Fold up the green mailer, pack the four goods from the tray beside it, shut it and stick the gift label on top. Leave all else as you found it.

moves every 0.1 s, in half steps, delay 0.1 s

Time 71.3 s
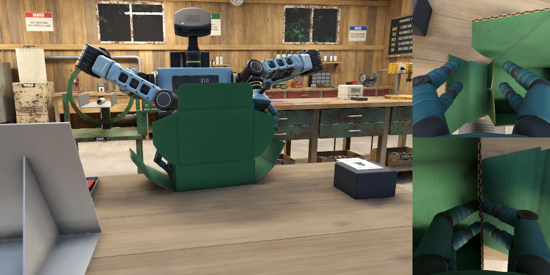C511 R474574487506597478403500475000t517492631i519505622m481508624r481494625e406489524 L548542499504579439405485474061t519538631i519461631m481463631r481537631e608492576

L636526530480498544500
L628550534484498545500
L617566531486498546500
L598584528486498546500e479570617
L572598521488498543500
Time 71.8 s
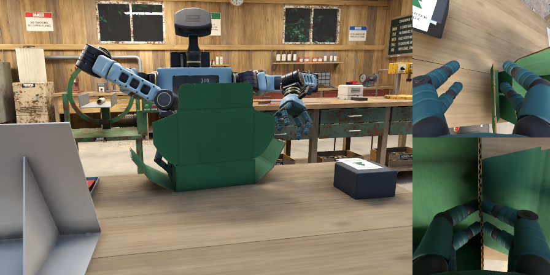C511 R474574487506597478403500475000t517492631i519505622m481508624r481494625e406489524 L574547504481568429414453478061t519538631i519461631m481462631r481538631e616513612

L520602504492498530500
L475594492494498516500
L460564488498498506500
hold
hold
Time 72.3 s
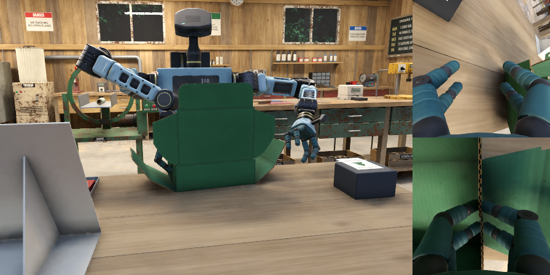C511 R474574487506597478403500475000t517492631i519505622m481508624r481494625e406489524 L579565505469558425426435480061t519538631i519461631m481462631r481538631e614517618

hold
hold
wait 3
L496498499
hold
hold
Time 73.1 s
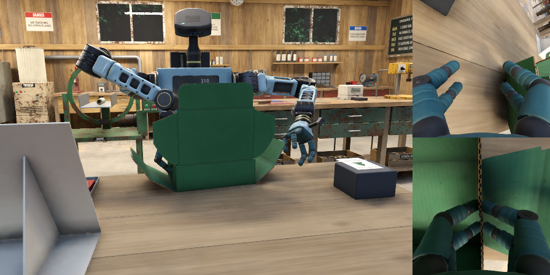C511 R474574487506597478403500475000t517492631i519505622m481508624r481494625e406489524 L577567505469558425426435480061t519538631i519461631m481462631r481538631e615517617

hold
L476486494502500494500
L455472490504500490500
L438462485505500486500
L432458483502500486500
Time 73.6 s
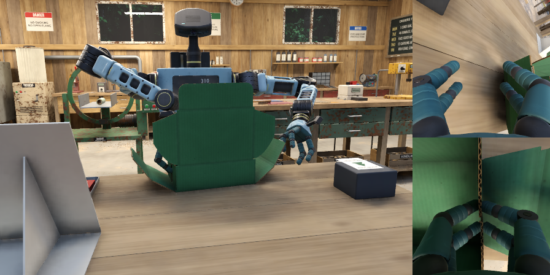C511 R474574487506597478403500475000t517492631i519505622m481508624r481494625e406489524 L575565504470560426425437479061t519538631i519461631m481462631r481538631e615516616

L431458481502500489500
L431458481
L430464483
L428468482
L425476482
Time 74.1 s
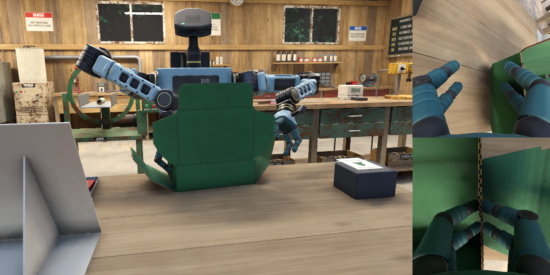C511 R474574487506597478403500475000t517492631i519505622m481508624r481494625e406489524 L561557501475563426421443478061t519538631i519461631m481462631r481538631e616511604

L422484479
L422492479
L422500479
L422508479
L427518480
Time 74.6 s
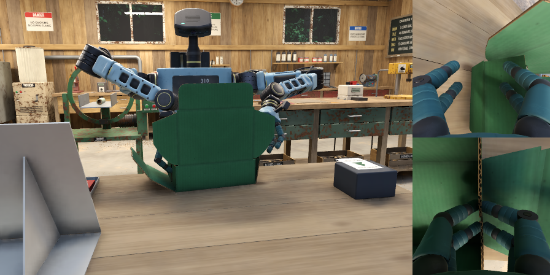C511 R474574487506597478403500475000t517492631i519505622m481508624r481494625e406489524 L546554497475563426421443478061t519538631i519461631m481462631r481537631e614506589

L435534483500502500500
L445548486500502497500r500502501
L458552490503502487500r500503501
L468548493507500477500
L480532496506500478500
